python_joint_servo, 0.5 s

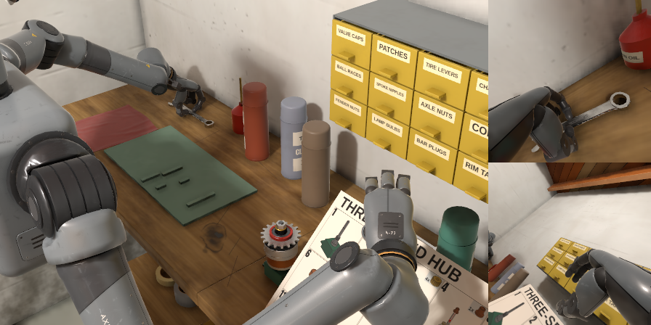R joints -6 30 47 115 113 -75 -51, 471 -408 1181, 62 55 -56, 40 39 83, 45, tips 16 16 124, 26 77 125, 6 78 124, -15 78 121. L joints 60 65 -92 60 77 -21 38, 686 510 902, 1 0 -100, -98 -21 -1, 3, tips 17 -32 107, 25 -59 110, 6 -44 64, -14 -42 56. Torso joints 753. Base. Camera -139 -918 1780, 48 69 -54, 80 -60 -5
right.servo_j([-0.106, 0.518, 0.826, 2.004, 1.977, -1.308, -0.896])
right.gripper.move(0.045)
right.move_thumb(0.016, 0.016, 0.124)
right.move_index(0.026, 0.077, 0.125)
right.move_middle(0.006, 0.078, 0.124)
right.move_ring(-0.015, 0.078, 0.121)
left.servo_j([1.041, 1.136, -1.611, 1.051, 1.350, -0.372, 0.658])
left.gripper.move(0.003)
left.move_thumb(0.017, -0.032, 0.107)
left.move_index(0.025, -0.059, 0.110)
left.move_middle(0.006, -0.044, 0.064)
left.move_ring(-0.014, -0.042, 0.056)
torso.move(0.753)
base.move(0.000, 0.000, 0.000)

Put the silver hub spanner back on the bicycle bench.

right.move_thumb(0.017, 0.016, 0.124)
right.move_index(0.026, 0.077, 0.124)
right.move_middle(0.006, 0.077, 0.124)
right.move_ring(-0.016, 0.078, 0.121)
left.servo_j([1.037, 1.131, -1.612, 1.047, 1.346, -0.369, 0.662])
left.gripper.move(0.008)
left.move_thumb(0.017, -0.029, 0.107)
left.move_index(0.025, -0.063, 0.110)
left.move_middle(0.006, -0.044, 0.063)
